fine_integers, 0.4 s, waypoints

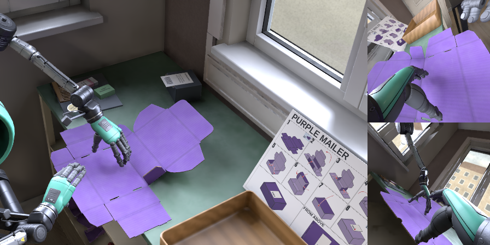R 283 -50 79, 64 47 -61, 47 38 79, 96, tips 15 -12 123, 21 106 124, 4 106 125, -12 107 122, -27 102 104. L 458 52 34, 0 0 -100, -44 90 0, 96, tips 15 12 123, 21 -106 124, 4 -106 125, -13 -107 122, -28 -104 102. Base. Camera -32 -1057 1141, 45 64 -62, 83 -55 5
28299,-5045,7931,11002,22451,10954,9600,1506,-1210,12276,2089,10554,12416,354,10617,12538,-1249,10691,12179,-2736,10170,10365,45789,5246,3410,7125,-30571,-64,9600,1499,1183,12313,2107,-10569,12422,403,-10649,12549,-1250,-10686,12156,-2810,-10442,10219,0,0,0

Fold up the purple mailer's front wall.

28282,-5033,7868,11033,22511,10932,9600,1508,-1219,12273,2081,10587,12463,358,10631,12537,-1246,10704,12175,-2802,10408,10255,46181,5312,1946,3269,-31195,26,9600,1509,1165,12284,2107,-10569,12422,405,-10645,12554,-1251,-10687,12156,-2810,-10442,10219,-2,-14,-3
